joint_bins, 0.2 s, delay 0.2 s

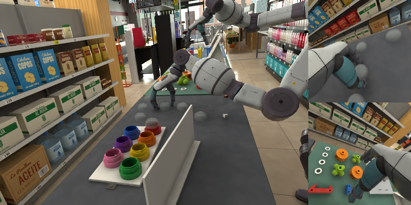R joints 104 22 -67 102 47 -98 67, 763 58 272, 0 0 -100, 100 0 0, 119, tips 21 -14 152, 30 130 154, 6 130 155. L joints 46 36 -2 98 10 -92 45, 740 531 21, -1 0 -100, -71 -71 0, 55, tips 21 -21 153, 30 -97 155, 6 -95 155. Torso joints 466. Base. Camera 179 1320 402, 58 -73 -35, -80 -58 -12

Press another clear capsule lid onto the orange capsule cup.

128 128 128 128 128 128 128 255 128 128 128 128 128 128 128 128 128 129 128 128 129 128 127 128 71 129 120 127 128 133 127 128 131 127 128 128 128 128
